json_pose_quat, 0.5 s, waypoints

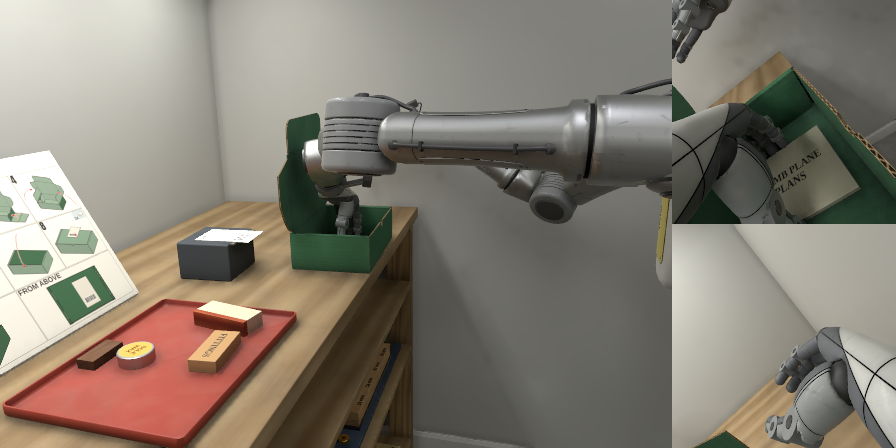R 862 -259 1039, 37 89 -26, 92 -38 0, 37, tips 14 25 134, 25 77 135, 6 78 135, -11 78 131. L 734 -64 868, 1 -2 -100, -33 95 -2, 84, tips 10 0 133, 25 -99 135, 7 -100 135, -11 -97 131. Base. Camera 87 921 1226, 55 -79 -26, -83 -56 -4
{"right": {"position": [0.862, -0.259, 1.039], "rotation": [0.337, -0.662, -0.441, -0.505], "gripper": 0.037, "thumb": [0.014, 0.025, 0.134], "index": [0.025, 0.077, 0.135], "middle": [0.006, 0.078, 0.135], "ring": [-0.011, 0.078, 0.131]}, "left": {"position": [0.734, -0.064, 0.868], "rotation": [0.004, -0.165, 0.986, -0.012], "gripper": 0.084, "thumb": [0.010, 0.000, 0.133], "index": [0.025, -0.099, 0.135], "middle": [0.007, -0.100, 0.135], "ring": [-0.011, -0.097, 0.131]}, "base": [0.000, 0.000, 0.000]}

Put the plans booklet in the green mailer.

{"right": {"position": [0.863, -0.259, 1.038], "gripper": 0.036, "middle": [0.006, 0.077, 0.135], "ring": [-0.011, 0.077, 0.131]}, "left": {"position": [0.734, -0.064, 0.871], "rotation": [0.003, -0.166, 0.986, -0.010], "gripper": 0.088, "thumb": [0.010, 0.002, 0.133], "index": [0.025, -0.102, 0.135], "middle": [0.007, -0.102, 0.135], "ring": [-0.011, -0.099, 0.131]}}
